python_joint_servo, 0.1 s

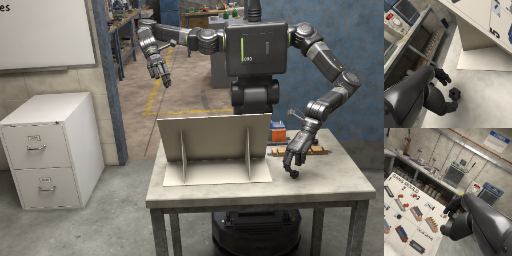R joints 65 116 -65 126 116 -24 -7, 361 -399 346, 37 26 -89, 89 16 42, 27, tips 14 26 125, 23 68 126, 6 67 125, -10 40 66, -21 39 59. L joints 53 26 -63 75 62 -52 -10, 553 77 51, 0 0 -100, -66 75 0, 48, tips 15 -15 125, 23 -79 126, 7 -78 125, -10 -40 66, -21 -39 59. Torso joints 375. Base. Camera 1774 -225 765, -91 -6 -40, -3 100 -7
right.servo_j([1.137, 2.018, -1.143, 2.207, 2.024, -0.410, -0.127])
right.gripper.move(0.027)
right.move_thumb(0.014, 0.026, 0.125)
right.move_index(0.023, 0.068, 0.126)
right.move_middle(0.006, 0.067, 0.125)
right.move_ring(-0.010, 0.040, 0.066)
right.move_little(-0.021, 0.039, 0.059)
left.servo_j([0.926, 0.461, -1.097, 1.312, 1.085, -0.913, -0.172])
left.gripper.move(0.048)
left.move_thumb(0.015, -0.015, 0.125)
left.move_index(0.023, -0.079, 0.126)
left.move_middle(0.007, -0.078, 0.125)
left.move_ring(-0.010, -0.040, 0.066)
left.move_little(-0.021, -0.039, 0.059)
torso.move(0.375)
base.move(0.000, 0.000, 0.000)

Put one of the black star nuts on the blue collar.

right.move_thumb(0.015, 0.026, 0.125)
right.move_index(0.023, 0.068, 0.125)
right.move_middle(0.005, 0.067, 0.126)
right.move_ring(-0.010, 0.040, 0.065)
left.servo_j([0.901, 0.443, -1.101, 1.265, 1.083, -0.873, -0.206])
left.move_ring(-0.009, -0.040, 0.066)
